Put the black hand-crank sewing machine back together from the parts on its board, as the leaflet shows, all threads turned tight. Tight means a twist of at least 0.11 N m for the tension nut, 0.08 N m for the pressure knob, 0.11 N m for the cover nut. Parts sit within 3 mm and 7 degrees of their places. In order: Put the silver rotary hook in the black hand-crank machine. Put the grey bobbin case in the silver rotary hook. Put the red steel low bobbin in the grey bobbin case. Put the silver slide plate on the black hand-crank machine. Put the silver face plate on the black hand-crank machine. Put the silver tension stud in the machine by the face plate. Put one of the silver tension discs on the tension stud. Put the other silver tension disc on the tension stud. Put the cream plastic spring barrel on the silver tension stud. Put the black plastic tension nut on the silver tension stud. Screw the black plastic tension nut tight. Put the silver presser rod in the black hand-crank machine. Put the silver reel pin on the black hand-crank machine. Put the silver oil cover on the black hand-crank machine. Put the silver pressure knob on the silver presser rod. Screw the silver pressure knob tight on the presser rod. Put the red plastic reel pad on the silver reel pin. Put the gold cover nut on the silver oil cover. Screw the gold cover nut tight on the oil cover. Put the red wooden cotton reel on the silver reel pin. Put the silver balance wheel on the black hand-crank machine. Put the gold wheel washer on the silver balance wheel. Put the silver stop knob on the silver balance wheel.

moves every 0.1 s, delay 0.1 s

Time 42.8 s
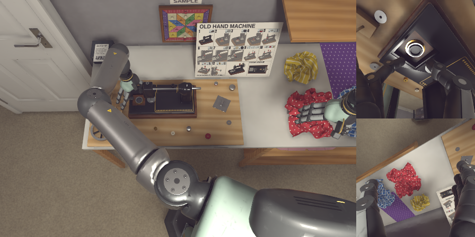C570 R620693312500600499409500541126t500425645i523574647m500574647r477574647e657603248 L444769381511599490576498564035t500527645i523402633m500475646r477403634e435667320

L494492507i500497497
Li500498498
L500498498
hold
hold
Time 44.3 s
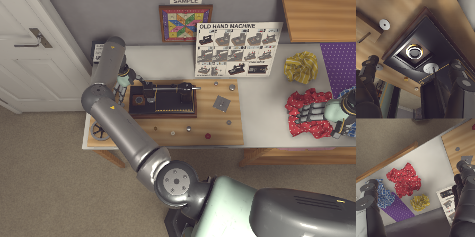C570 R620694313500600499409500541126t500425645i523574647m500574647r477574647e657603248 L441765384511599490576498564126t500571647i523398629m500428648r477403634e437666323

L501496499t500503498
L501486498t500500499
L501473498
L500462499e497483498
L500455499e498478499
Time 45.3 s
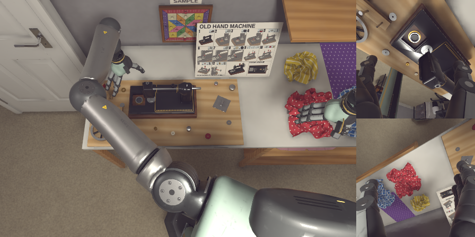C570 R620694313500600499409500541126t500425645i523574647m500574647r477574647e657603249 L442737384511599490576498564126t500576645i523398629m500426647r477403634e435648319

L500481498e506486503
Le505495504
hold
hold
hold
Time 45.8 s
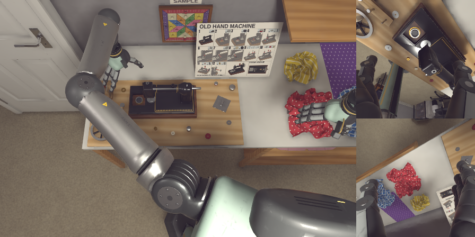C570 R620693313500600499409500541126t500425645i523574647m500574647r477574647e657603249 L441730384511599490576498565126t500576645i523398629m500426647r477403634e436644319

L502498498
L503497498500499500500
L504497499500497501500
L506497500500495501500
L508497501500494501500
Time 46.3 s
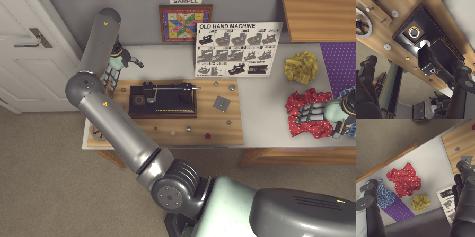C570 R620693313500600499409500541126t500425645i523574647m500574647r477574647e657603249 L442730384511599490575498566126t500576645i523398629m500426647r477403634e436644319

L509496501500493502500
L511496502499492502500
L514495502499490502500
L516495502500488502500
L517494502500487502500e506495504
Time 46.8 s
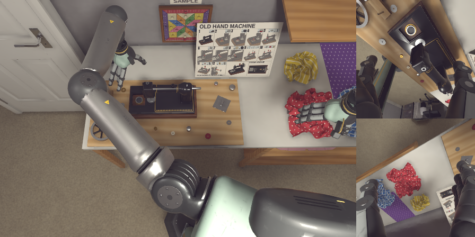C570 R620694313500600499409500541126t500425645i523574647m500574647r477574647e657603249 L447728386509599490565501576126t500576645i523398629m500426647r477403634e438643321

L518494502500486502500e508492505
L519494502500486503500e509492506
L521494502500484503500e509494506
L523493502500483503500e509495506
L523493501500482503500e509495506
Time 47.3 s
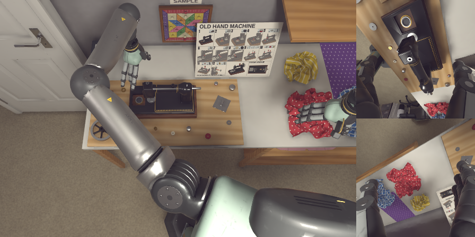C570 R620694313500600499409500541126t500425645i523574647m500574647r477574647e657603249 L457726388507599492542504591126t500576645i523398629m500426647r477403634e441640323

L525492501501481503500e510492506
L526493500501480503500e510493506
L527493499501480503500e511493506
L527493499501479503500e511493506
L528492498501478503500e511494506
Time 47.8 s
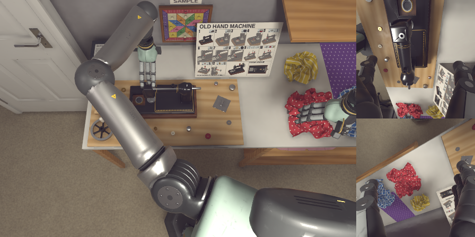C570 R620694313500600499409500541126t500425645i523574647m500574647r477574647e657603249 L470723389503600495507505600126t500576645i523398629m500426647r477403634e445636325

L529493497502478502500e512492506
L529494495502477502500e511492505
L529493494502476502500e512492505
L528493493502477502500e512493505
L529493492502477501500e512493505
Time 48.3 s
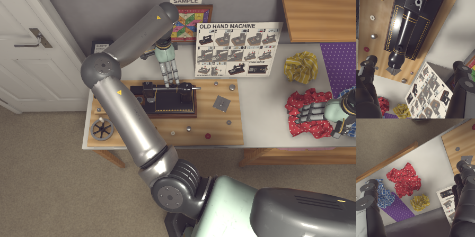C570 R620694313500600499409500541126t500425645i523574647m500574647r477574647e657603249 L486719388500600499464501593126t500576645i523398629m500426647r477403634e450632327

L529494491503476501500e512492505
L528495491503476501500e513492505
L528495490503476501500e513493505
L527495489503477500500e512494504
L526496487503477500500e513493504
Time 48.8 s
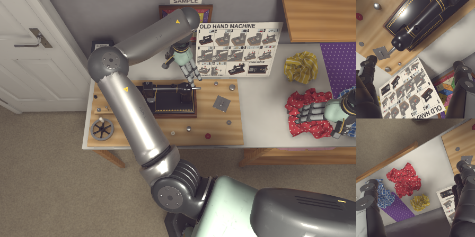C570 R620694313500600499409500541126t500425645i523574647m500574647r477574647e657603249 L501717384497600503428496569126t500576645i523398629m500426647r477403634e455628329

L524496487503477500500e513493504
L524496486503477499500e513494504
L522497486503479499500e512495503
L521498486503479499500e512495503
L520498486503480499500e513495504
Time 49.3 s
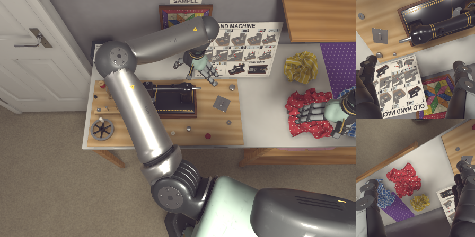C570 R620694313500600499409500541126t500425645i523574647m500574647r477574647e657603249 L514715378495600507406493533126t500576645i523398629m500426647r477403634e461625330

L518498485502481499500e511495503
L517498485502482499500e511495503
L516499486503483498500e510495502
L514499487503484498500e509496502
L513499487502485499500e509497502
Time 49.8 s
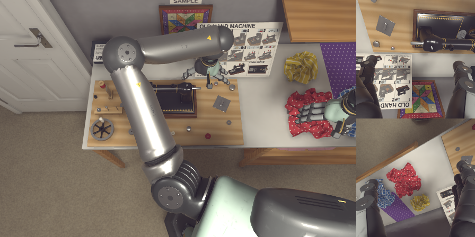C570 R620694313500600499409500541126t500425645i523574647m500574647r477574647e657603249 L523715371494599510400494498126t500576645i523398629m500426647r477403634e466621330

L512499487502485499500e509497502
L510499488502487498500e508497501
L509499489501489498500e507497501
L507500490501490499500e507498502
L506500491501491499500e507499502
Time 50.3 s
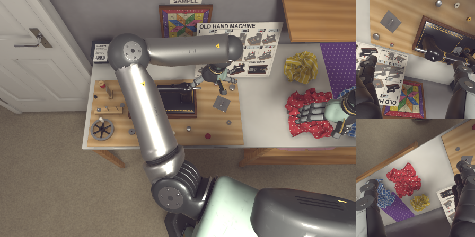C570 R620694313500600499409500541126t500425645i523574647m500574647r477574647e657603249 L529715365494599513404498472126t500576645i523398629m500426647r477403634e469619331

L505499492501492499500e506499501
L505499494501494499500e505499501
L504499495501496499500
L502499496501497500500
L501499497500498500500
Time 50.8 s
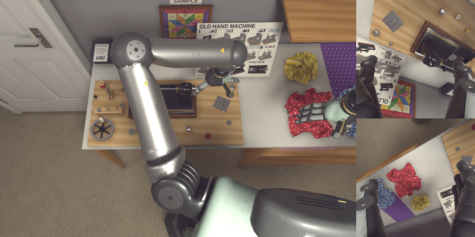C570 R620694313500600499409500541126t500425645i523574647m500574647r477574647e657603249 L532715362494599514409500459126t500576645i523398629m500426647r477403634e471619331

hold
hold
hold
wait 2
L499500498
hold
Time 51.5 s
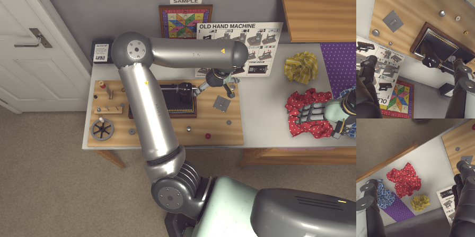C570 R620694313500600499409500541126t500425645i523574647m500574647r477574647e657603249 L532715362494599513409500458126t500576645i523398629m500426647r477403634e471619331

hold
hold
L502504504t500496500m500503499
L503511509t500493500m500506499
L504517514t500490500m500509499
L504520516t500489500m500510500
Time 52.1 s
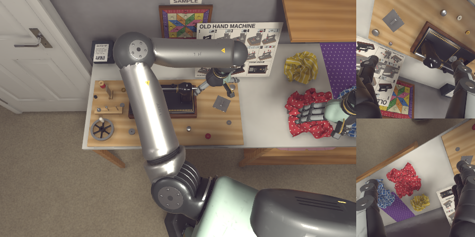C570 R620693312500600499409500541126t500425645i523574647m500574647r477574647e657603249 L533718364494599513409500458124t500572645i523398629m500430647r477403634e473620332

L505523518t500490500m500510500
L505525519t500492500m500511500e512521513
L505528520t500494500m500511500e513525514
L506529521t500494500m500511500e513528514
L507531521t500494500m500511499e513529513
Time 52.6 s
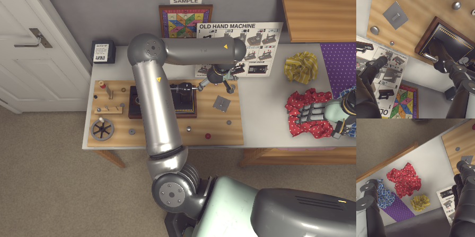C570 R620694313500600499409500541126t500425645i523574647m500574647r477574647e657603249 L536731374493599513409499458095t500559645i523398629m500446647r477403634e479629338

L507531519t500493500m500512494
L508532519t500492499m500512489
L509531519t500491499m500511486e517529509
L509532518t500491496m500510489e517531508
L509532518t500491493m500510494
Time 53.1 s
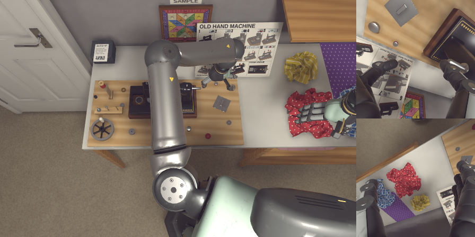C570 R620694313500600499409500541126t500425645i523574647m500574647r477574647e657603249 L540749386493599513409499458067t500550645i523398629m500465636r477403634e487644344

L510531518t500491490m500509498
L510530518t500491488m500503500
L510529519t500490490m500503500
L510530520t500491493m500502500
L511529520502500500500t500492497
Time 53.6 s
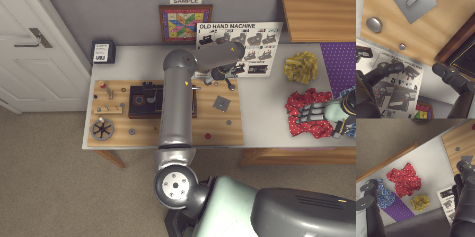C570 R620694313500600499409500541126t500425645i523574647m500574647r477574647e657603249 L545766397493599513409499458042t500534632i523398629m500475631r477403634e500658346

L511528519t500493500e532535494
L508525515t500502502i500501501m500503499r500496496e529536492
L504523510t500497501i500499500m500501500e525533490
L502520507m500499500
L501517503m500499500
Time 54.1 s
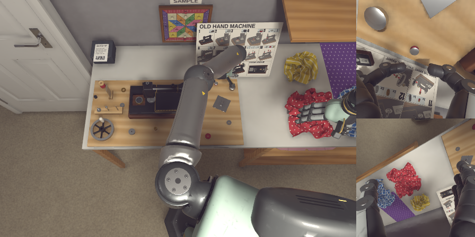C570 R620693313500600499409500541126t500425645i523574647m500574647r477574647e657603248 L550781407493599514409500458032t500528630i523397629m500478630r477403634e515675343

L501513501
L500511499r500496497
L500506498
hold
Lr500496496
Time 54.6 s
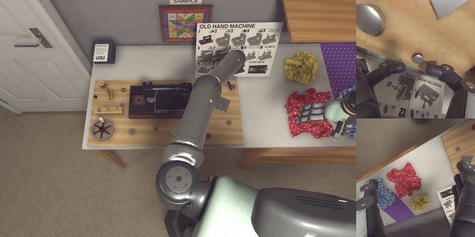C570 R620694313500600499409500541126t500425645i523574647m500574647r477574647e657603248 L551789408493599514409500458030t500525629i523399630m500477630r477402633e522683340

hold
Lr500496497
Lr500498498
L498498497r500496496
L497498497r500498498
hold
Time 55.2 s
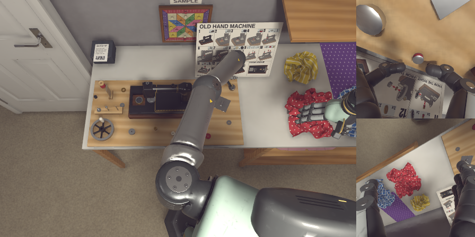C570 R620694313500600499409500541126t500425645i523574647m500574647r477574647e657603248 L551788408493599514409500458030t500525629i523399630m500477630r477399630e522683340

hold
hold
L499504498500499499500
L498509499
L498511499500499500500
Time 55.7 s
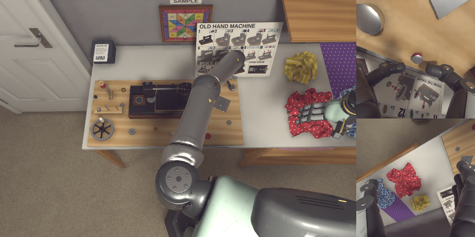C570 R620694313500600499409500541126t500425645i523574647m500574647r477574647e657603248 L551789408494599514410501457030t500525629i523399630m500477630r477397629e521683340

L499509498r500501501
L499505497r500502502
hold
Lr500503503
hold
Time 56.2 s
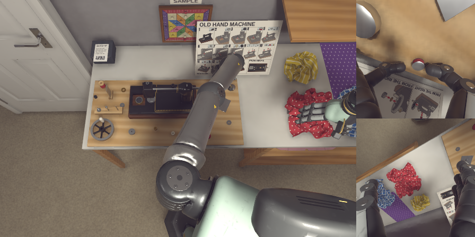C570 R620694312500600499409500541126t500425645i523574647m500574647r477574647e657603249 L551793409494599515410501457030t500525629i523399630m500477630r477396628e526689337

Lt500498500i500499499m500501501
L497498496t500495500m500505501r500502501
L497498495m500505500r500501501
Lt500496500m500505500
Lt500497500m500506500
Lt500497500m500505500
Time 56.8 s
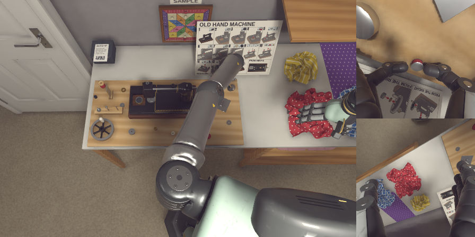C570 R620694313500600499409500541126t500425645i523574647m500574647r477574647e657603248 L551793409494599514410501457021t500521629i523399631m500482631r477397629e525688337

Lm500505500
Lt500496499m500506499
Lt500500499m500502499
L498499497t500498498i500501500m500505497r500503502
Li500504503r500506505
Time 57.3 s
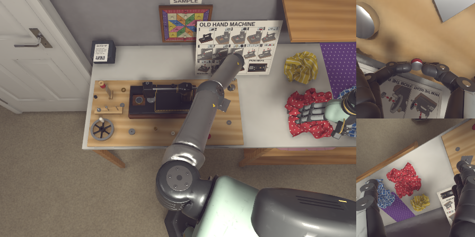C570 R620694312500600499409500541126t500425645i523574647m500574647r477574647e657603248 L551793409494599514410501456014t500518629i523399631m500487631r477397629e525688337

Lt500497499i500505504m500505498r500506505
Lt500497499i500503502r500506505
Li500502501r500506505
Lt500496498i500502502m500506497r500506505
L497499497i500503502r500506505
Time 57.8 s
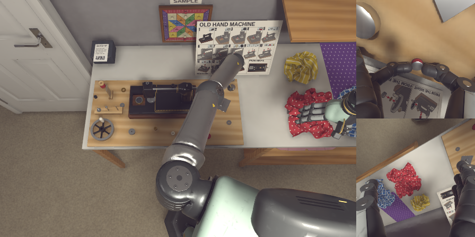C570 R620694312500600499409500541126t500425645i523574647m500574647r477574647e657603248 L551793409494599514410501457013t500518629i523406636m500488630r477403634e525688337

L497493496
L497486496i500505503r500505504
L498479497i500506504r500503502
L498473497500501500500i500506504
L493466498500510500500i500506503
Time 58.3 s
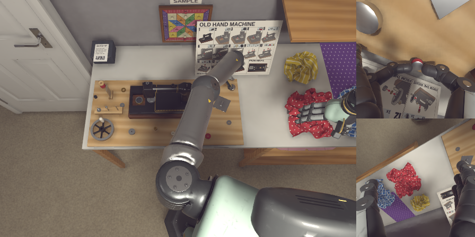C570 R620694313500600499409500541126t500425645i523574647m500574647r477574647e657603248 L550787408494599514410501457013t500518629i523412640m500488630r477411640e517680342

L486460500500519499500
L476455502500522498500
L466451503500523497500i500504502r500498499e448458507
Re499500503 L459454501500522496500i500505502e446461499
L455456500500522496500e442470494
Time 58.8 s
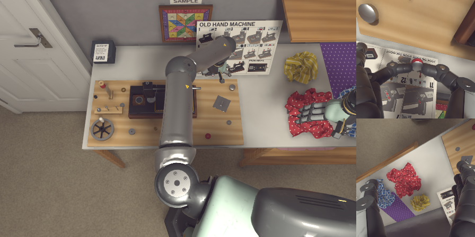C570 R620694313500600499409500541126t500425645i523574647m500574647r477574647e657603248 L541767409501599516401503487013t500518629i523417643m500488630r477413641e497662346

L453460499501524496500e444480489
L449465497500526498500e449485486
L447468495500528499500e456491485
L446470493500531500500e460490483
L445476489500533500500e465495483
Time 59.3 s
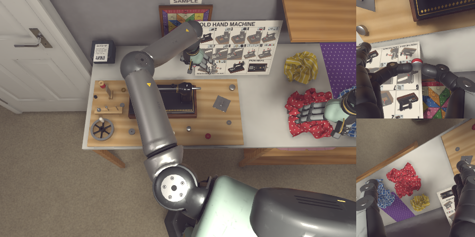C570 R620693313500600499409500541126t500425645i523574647m500574647r477574647e657603248 L515747409513598514406508533013t500518629i523422645m500488630r477411640e466651340

L445478489500534501500e471496484
L443482487501537501500e475498485
L445485486501538500500e480498487
L444489484501538500500
L446491483502538500500
